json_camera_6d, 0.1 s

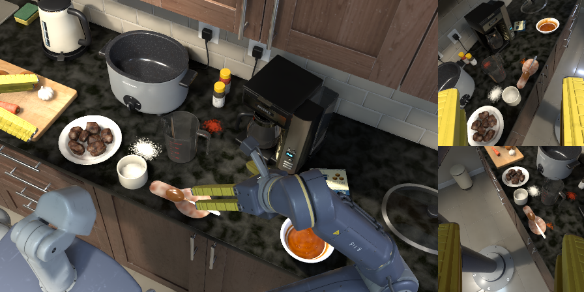R 10 76 996, -56 -5 83, 79 -33 52, 110. L -426 -87 1146, 78 18 60, 15 88 -45, 110. Camera 1365, 5 -60 -80
{"right": {"position": [0.010, 0.076, 0.996], "rotation": [-0.248, -0.943, -0.222, 0.791, -0.330, 0.515], "gripper": 0.110}, "left": {"position": [-0.426, -0.087, 1.146], "rotation": [0.609, -0.437, -0.662, 0.145, 0.882, -0.448], "gripper": 0.110}}

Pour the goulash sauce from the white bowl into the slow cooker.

{"right": {"position": [0.010, 0.076, 0.996], "rotation": [-0.248, -0.943, -0.222, 0.791, -0.330, 0.515], "gripper": 0.110}, "left": {"position": [-0.416, -0.091, 1.149], "rotation": [0.610, -0.426, -0.668, 0.136, 0.887, -0.442], "gripper": 0.110}}
